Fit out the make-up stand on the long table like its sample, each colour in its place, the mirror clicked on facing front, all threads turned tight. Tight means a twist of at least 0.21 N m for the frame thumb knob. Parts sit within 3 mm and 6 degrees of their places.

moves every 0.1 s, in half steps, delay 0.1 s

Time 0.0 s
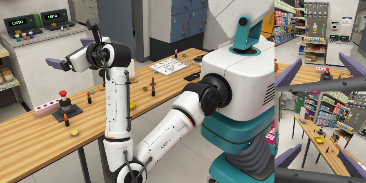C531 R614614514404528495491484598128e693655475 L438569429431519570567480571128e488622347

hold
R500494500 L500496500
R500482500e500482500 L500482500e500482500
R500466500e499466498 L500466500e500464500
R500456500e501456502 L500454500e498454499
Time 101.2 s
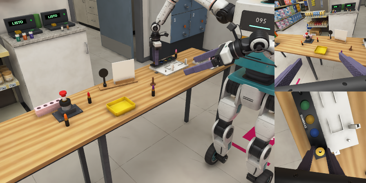C531 R528676639500600500524500403038e570547631 L552605469424550541547500588128e668608431

R500500500500414500500
R500500500500396500500
R500500500500394500500
R500500500502394501500e519514528
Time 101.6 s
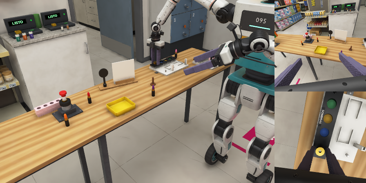C531 R528676639500600499578500437038e573548635 L552605469424550541547500588128e668608431

R502502501500394500500
R500500500500394500500
R500500500500394500500
R500500500500394500500
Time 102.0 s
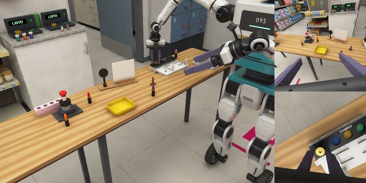C531 R528676639500600500599500514038e577551641 L552605469424550541547500588128e668608431

R499500502500394500500
R500500500500392500500
R500500500500392500500
R500500500500394500500
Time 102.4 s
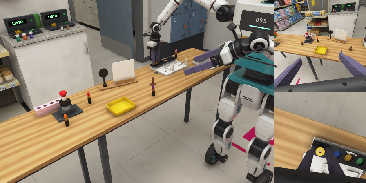C531 R528676639500600500557500582038e579554645 L552605469424550541547500588128e668608431

R500500500500394500500
R500500500500394500500
R500500500500394500500
R500500500500394500500
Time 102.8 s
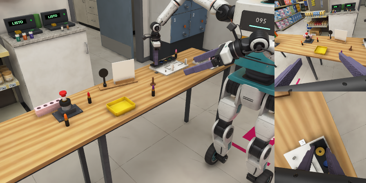C531 R528676639500600500479500598038e581556647 L552605469424550541547500588128e668608431

R502500501500394500500
R500500500500394500500
R500500500500392500500
R500500500500392500500
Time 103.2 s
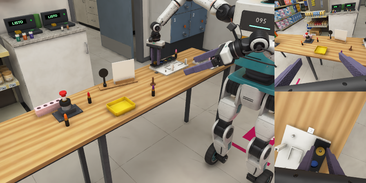C531 R528676639500600500420500560038e583558649 L552605469424550541547500588128e668608431

R500500500500394500500
R500502500500394500500
R500500500500394500500
R500500500501394498500
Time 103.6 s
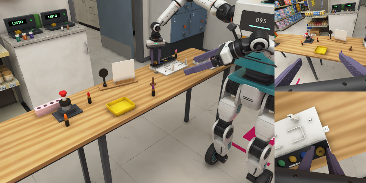C531 R528676639499600500404499472038e584559650 L552605469424550541547500588128e668608431

R500500500500394500500e506512508
R500500500500392500500
R500500500500400500500
R500500500500440500500
